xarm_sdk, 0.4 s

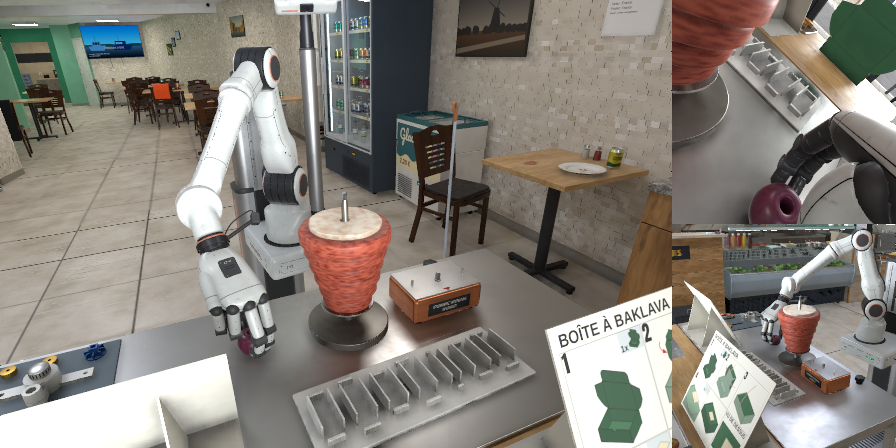R 510 -262 34, 0 -1 -100, 99 15 0, 54, tips 22 27 177, 34 102 178, 9 102 178, -14 58 86, -30 57 78. Camera 1181 -394 571, -82 41 -40, 46 88 -4
arm.set_servo_cartesian([509.8, -261.6, 33.7, 179.8, 0.4, 98.9])
arm.set_gripper_position(336)
arm.move_thumb(21.6, 26.7, 176.6)
arm.move_index(33.7, 101.9, 178.2)
arm.move_middle(9.2, 101.7, 177.7)
arm.move_ring(-13.9, 57.5, 86.2)
arm.move_little(-30.1, 57.2, 77.8)

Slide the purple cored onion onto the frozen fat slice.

arm.set_servo_cartesian([509.5, -261.8, 43.9, 179.8, 0.4, 98.9])
arm.set_gripper_position(242)
arm.move_thumb(22.5, 43.7, 173.7)
arm.move_index(32.7, 93.6, 176.9)
arm.move_middle(9.1, 93.3, 175.6)
arm.move_ring(-13.8, 59.0, 80.9)
arm.move_little(-30.4, 58.7, 73.7)
